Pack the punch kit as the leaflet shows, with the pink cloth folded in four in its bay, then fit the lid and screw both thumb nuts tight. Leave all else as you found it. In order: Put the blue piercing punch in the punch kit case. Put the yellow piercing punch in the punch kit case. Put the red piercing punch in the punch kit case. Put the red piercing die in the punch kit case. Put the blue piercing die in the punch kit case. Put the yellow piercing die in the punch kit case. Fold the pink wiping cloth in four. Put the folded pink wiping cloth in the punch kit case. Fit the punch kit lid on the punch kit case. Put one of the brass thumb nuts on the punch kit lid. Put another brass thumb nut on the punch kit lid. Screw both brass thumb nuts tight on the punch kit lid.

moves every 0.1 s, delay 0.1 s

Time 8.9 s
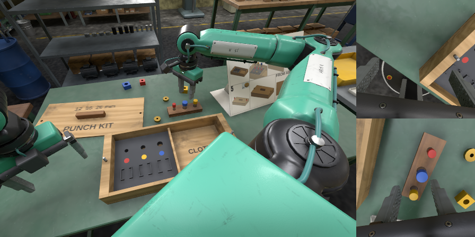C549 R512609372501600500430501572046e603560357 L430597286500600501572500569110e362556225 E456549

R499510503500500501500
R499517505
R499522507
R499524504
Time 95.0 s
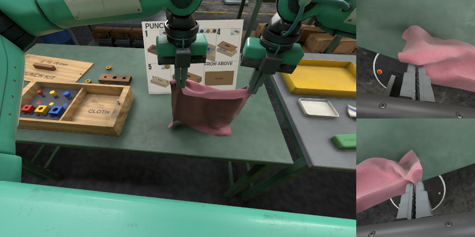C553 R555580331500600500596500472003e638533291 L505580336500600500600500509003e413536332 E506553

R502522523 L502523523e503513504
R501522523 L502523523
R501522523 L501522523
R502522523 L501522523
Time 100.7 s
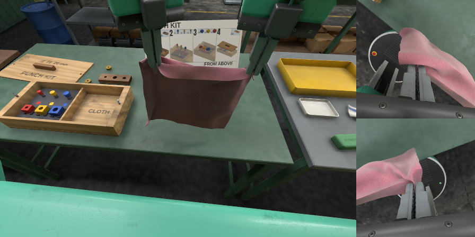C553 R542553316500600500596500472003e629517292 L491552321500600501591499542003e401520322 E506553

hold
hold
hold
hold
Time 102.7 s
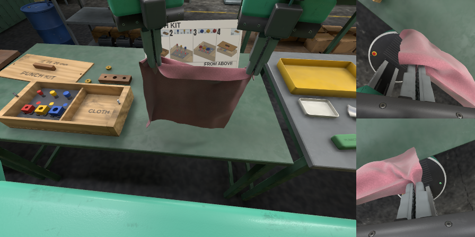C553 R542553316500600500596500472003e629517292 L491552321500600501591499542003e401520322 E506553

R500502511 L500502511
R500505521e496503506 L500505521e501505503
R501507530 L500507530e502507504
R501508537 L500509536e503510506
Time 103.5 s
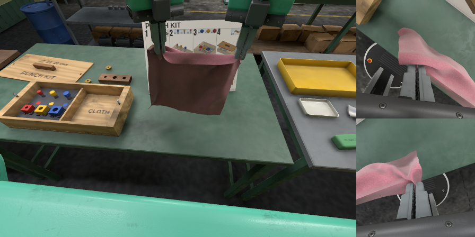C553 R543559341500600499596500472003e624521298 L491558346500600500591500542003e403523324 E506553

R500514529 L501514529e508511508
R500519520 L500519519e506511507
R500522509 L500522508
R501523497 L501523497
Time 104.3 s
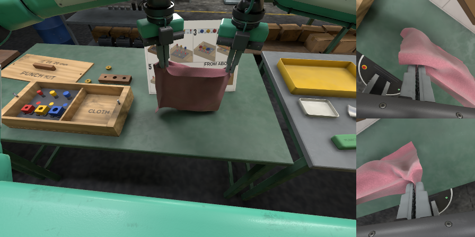C553 R544577347500600500596500472003e624530303 L492576353500600501591499542003e404532327 E506553

R502520477 L502520477
R502520476 L502520476
R503518476 L502518476e500505501
R504514475 L503515475e501502501
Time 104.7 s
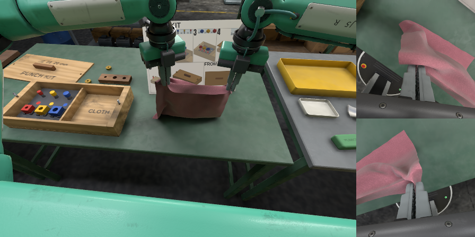C553 R545587336500600500596500472003e630535300 L494586342500600501591499542003e402535327 E506553

R505511473 L505511473
R506507471 L506507471
R508504470 L507504470
R508502470 L508502470
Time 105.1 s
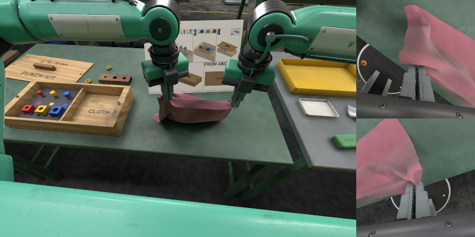C553 R547591324500600500596500472003e635537295 L496591330500600501591499542003e403536328 E506553

R508501470e511499487 L508501470
R508501470e511498486 L507501470
R507501470 L507501470
R507499472 L507499472
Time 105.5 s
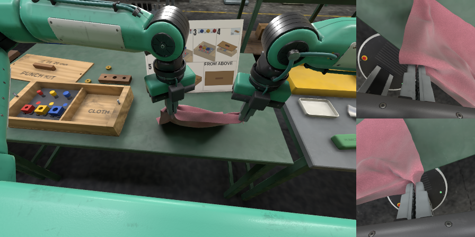C553 R551592312500600500596501472003e641536289 L500591317500600501591499542003e408534330 E506553

R507495476 L506495476e511490501
R505487484 L504487483
R503478491 L502478491
R500470498 L501470499
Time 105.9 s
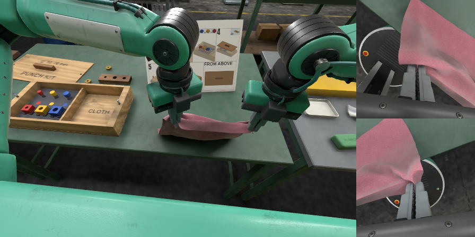C553 R553587304499600500596501472003e643534285 L502586310500600501591499542003e411529330 E506553

R500465504 L500465504
R500464508 L500464507
R500465509e495484498 L500466509
R500467511 L500467511
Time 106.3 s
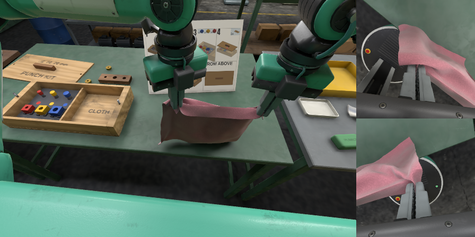C553 R554572308499600500596501472003e642528283 L502571313501600500591499542003e411522327 E506553

R501468512 L500468512
R501470512 L501470512
R500474511 L501474511
R500481507 L500481507
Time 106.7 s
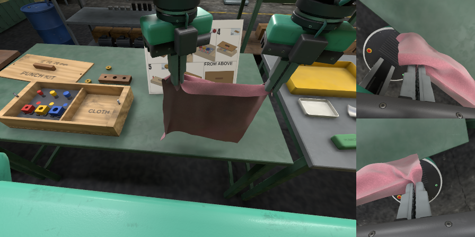C553 R554559313499600500596501472003e640523284 L503558318500600500591499542003e411518325 E506553

R500487504 L500487504
hold
R499498500 L499498500
hold
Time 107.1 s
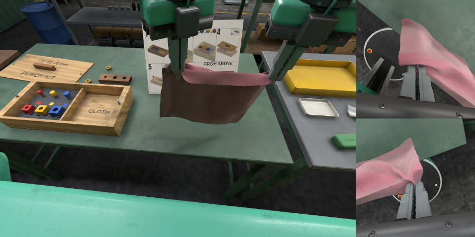C553 R554555314499600500596501472003e639522284 L503555319500600500591499542003e412517325 E506553

hold
hold
hold
hold
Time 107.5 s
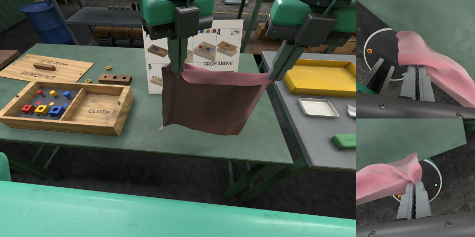C553 R554555314499600500596501472003e639522284 L503555320500600501591499542003e412517325 E506553

hold
hold
hold
hold
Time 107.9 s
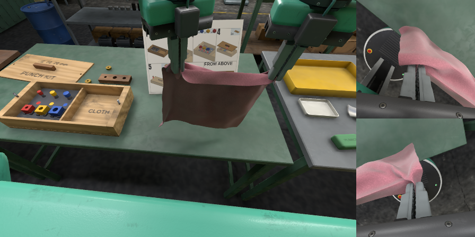C553 R554556314499600500596501472003e639522284 L503555320500600501591499542003e412517325 E506553

hold
hold
hold
hold
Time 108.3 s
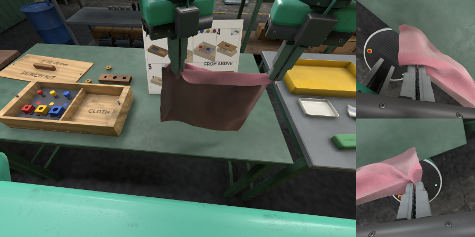C553 R554556314499600500596501472003e639522284 L503555320500600501591499542003e412517325 E506553

hold
hold
hold
hold
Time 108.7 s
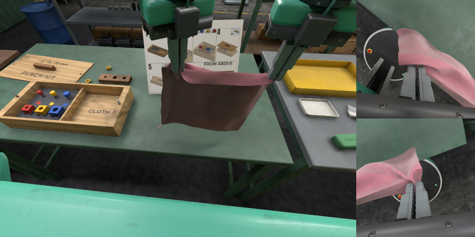C553 R554556314499600500596501472003e639522284 L503555320500600501591499542003e412517325 E506553

hold
hold
hold
R500504499 L500504498
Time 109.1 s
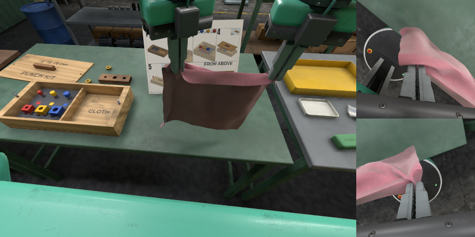C553 R554556314499600500596501472003e639522284 L503555320500600501591499542003e412517325 E506553

R500510499 L500511499
R500519500 L499519500
R500526502 L499525502
R500529507e502512505 L500528507e499513505
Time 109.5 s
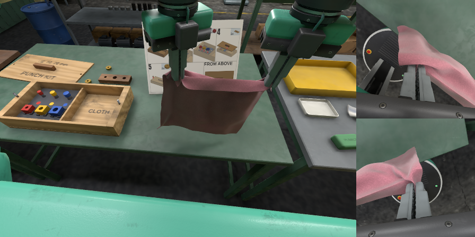C553 R554564315500600500596500472003e640526285 L503563320500600500591499542003e411521326 E506553

R500528512e500511506 L501529512
R501526517 L501527516
R501524520 L501525520
R501523522 L502523523
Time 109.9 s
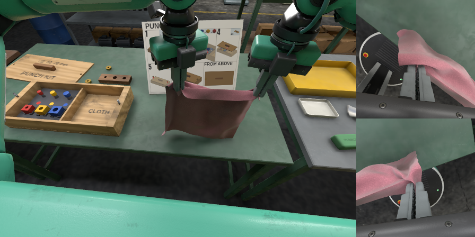C553 R555576323500600500596500472003e640531288 L504575327500600500591500542003e411527329 E506553

R502522524 L502522524
R502521524 L502521524
R502521524 L502521524
R502521524 L501521524
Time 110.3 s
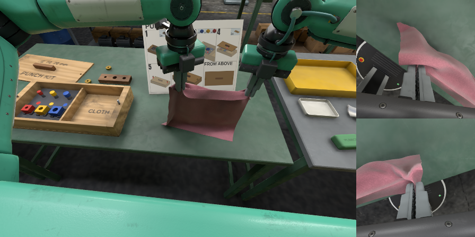C553 R556586333500600499596500472003e639537292 L505585339500600500591500542003e412534331 E506553

R501521525 L501522524
R501521524 L502521524
R502522524e493509510 L502521524e507510504
R502520523 L502521524
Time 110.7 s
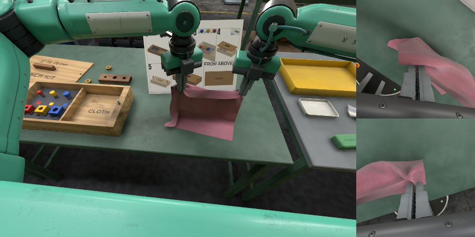C553 R557596345500600500596500472003e636541296 L506595350500600500591500542003e414540333 E506553

R501518521 L501519521
R501514516 L501514515
R500509510 L501508510
R500503504 L500503504
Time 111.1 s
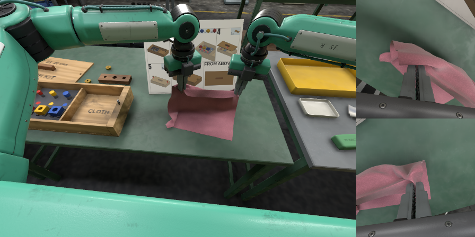C553 R558602352500600500596500472003e634544299 L507602357500600500591500542003e417544334 E506553

L499500500
hold
hold
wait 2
R495502494500503500500 L497501498500507500500
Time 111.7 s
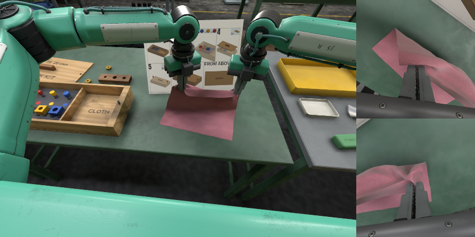C553 R558602353500600500596500472003e634545299 L507602358500600501591499542003e416544335 E506553

R491505489500506500500 L493504497500516500500
R485508484500509500500 L489508497500525500500
R481511480500510500500 L488511496500530500500
R483513479500509500500 L488514492500526500500e490507498
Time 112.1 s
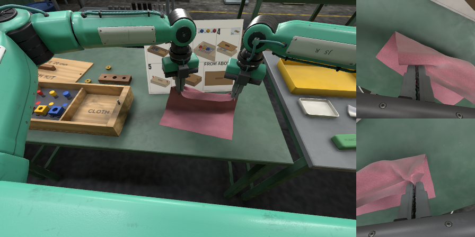C553 R553605348500600500593500462003e632546300 L504605357500600501599500515003e413547334 E506553

R487515478500507500500 L490515487500519500500e490508498
R490517477 L492516482500510500500e490509498
R493518478 L494518479
R495518479 L494519478
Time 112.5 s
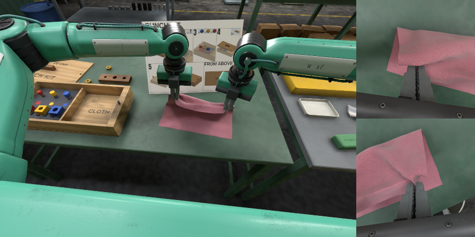C553 R548613338500600500589500455003e632548301 L500612351500600500600500491003e408551333 E506553

R495519479 L494519479
R495519480 L494519481
R495519482 L494519483
R497518485e498507502 L495518485
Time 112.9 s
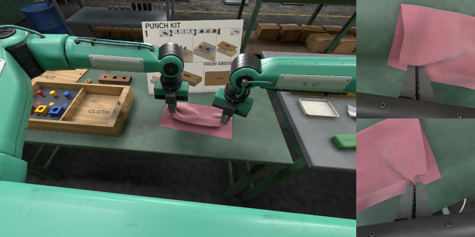C553 R546622330500600500589500455003e633553301 L497621343500600500600500491003e405555332 E506553

R498517489 L497518489
R498516495 L499517495
R498514500500500500504 L502515500500500500504
R498511504 L504512503
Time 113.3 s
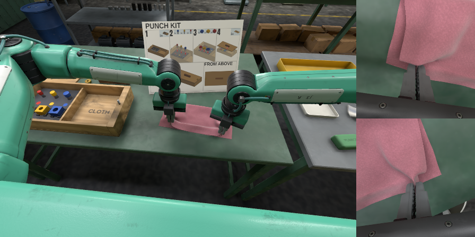C553 R545630327500600500589500455003e632556302 L497629339500600500600500491003e405560333 E506553

R499509504500500500512 L503510503500500500512
R502506502 L499506502
R504502499500500500512 L495502501500500500511
R506500497 L493500500
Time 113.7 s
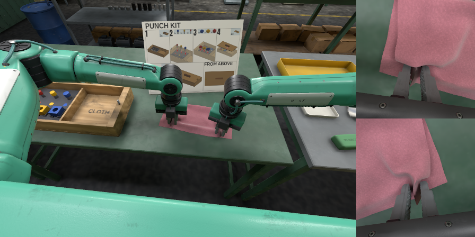C553 R545633328500600500589500455025e632558302 L497633341500600500600500491026e406561333 E506553

R506499496500500500511 L492499499501500500512e495497498
R507499495 L492499500
R507499495 L493499500500500500500
R506499497 L494500500
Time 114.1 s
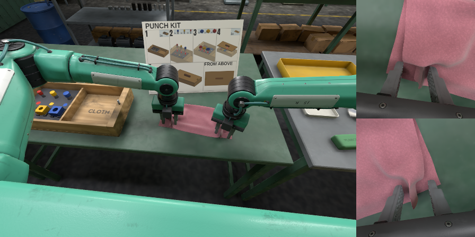C553 R548633327500600500589500455039e635558300 L494633341500600501600500491039e403560332 E506553

R504499497 L495499500
L496499499
L498499499
hold
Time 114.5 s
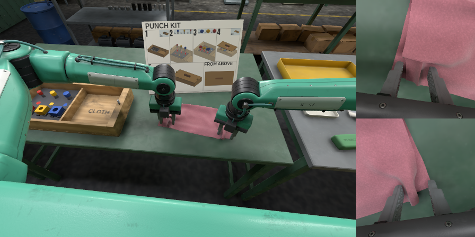C553 R550633326500600500589500455039e636558299 L492633341500600500600500491039e401561331 E506553

hold
hold
R500494499 L500494499
R500489500500500500504 L500488499
R496483506500499500500 L500483499
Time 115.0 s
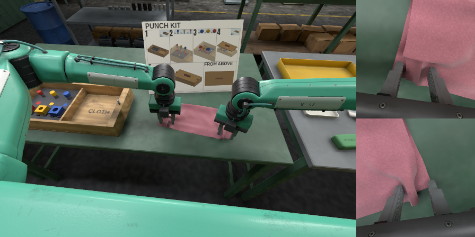C553 R550632326500600500589500455039e636557298 L492632341500600500600500491039e401559331 E506553

R491481515499498500500 L499482499
R484483527498496501500e482490516 L499488500
R479487538497494501503 L500495500
R475489544496492501500 L500498499
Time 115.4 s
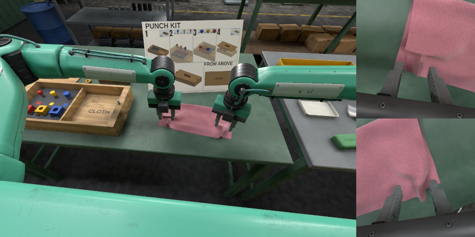C553 R545625335499600498591500459046e628553305 L492626341500600501600500491039e401557331 E506553

R473492544496492501500 L501498498500501500505
R472495538497492502500 L508496494501502500500
R473497531497493502500 L517494489502503499500
R478499520498495501500 L531491483504505499500e526492510
